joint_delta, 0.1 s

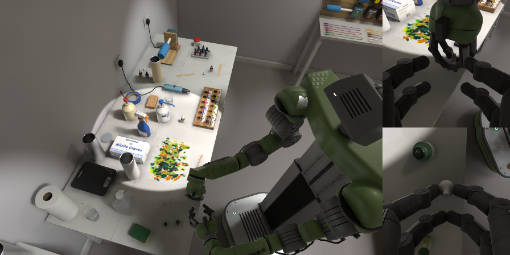R joints -8 -25 72 52 138 121 -3, 463 -148 79, 1 0 -100, -86 51 -1, 12, tips 18 -13 147, 18 15 147, -18 6 143, -18 -6 143. L joints -2 -18 60 53 98 -111 42, 476 -37 179, 0 -88 -47, -100 0 0, 40, tips 18 28 147, 18 -28 147, -18 -28 147, -18 27 147. Torso joints 737. Base. Camera 611 261 1328, -16 -55 -82, -96 27 1

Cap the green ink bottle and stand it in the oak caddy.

R528499545495459570500488t500508497i501489496m500499500r500501500 L500501499499499501500501i500500500m500500500r500500499 B500500500
